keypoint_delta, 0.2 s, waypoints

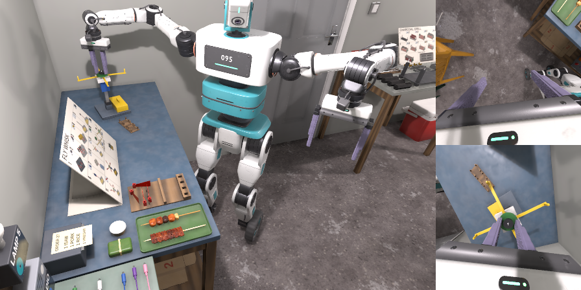R -573 631 1423, 0 100 0, -100 0 8, 37. L 385 546 723, 0 100 0, -89 0 45, 128. Base. Camera 871, 3 60 80, 100 -5 0

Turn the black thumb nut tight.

R500500500495500527505500473
